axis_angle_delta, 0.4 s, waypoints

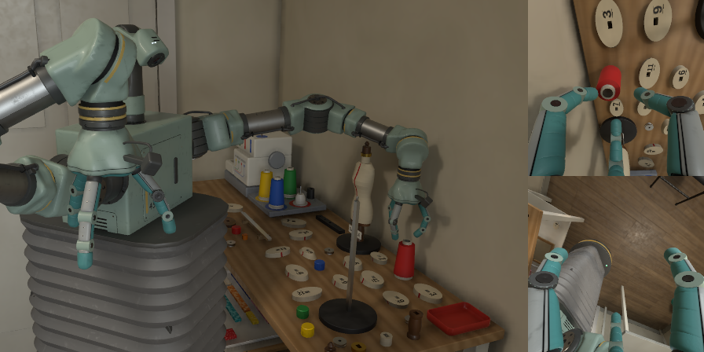R 279 -419 397, 0 0 -100, -71 -71 0, 142, tips 0 -82 147, 71 41 147, -71 41 147. L 587 421 134, -1 1 -100, -34 -94 -1, 59, tips 0 38 146, 33 -19 146, -33 -19 146. Base. Camera 720 -987 696, -34 89 -29, 93 37 3

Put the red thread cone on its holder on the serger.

right position: 0.0 0.0 0.0; index: 0.0 0.0 0.0
left position: 1.7 0.3 -5.6; rotation: -0.17 -0.20 -0.97 1.2; gripper: 5.9; thumb: 0.0 0.0 0.0; index: 0.0 0.0 0.0; middle: 0.0 0.0 0.0
base: 0.0 0.0 0.0
